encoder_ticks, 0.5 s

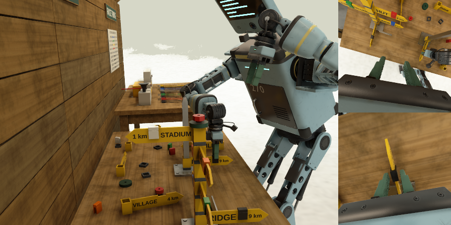R joints 90 13 -92 100 62 -87 110, 397 6 75, 1 0 -100, 38 93 0, 28. L joints 120 63 -57 121 100 -107 41, 430 296 454, 27 -9 -96, -30 -95 1, 47. Torso joints 411. Base. Camera 1137 1162 610, -39 -89 -23, -91 41 -4
3067,2196,999,3185,2757,1060,3305,28,3414,2769,1399,3422,3184,828,2519,47,411,0,0,2048

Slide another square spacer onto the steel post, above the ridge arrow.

3149,2308,999,3284,2770,1054,3145,40,3416,2767,1399,3421,3185,826,2520,47,411,0,0,2048
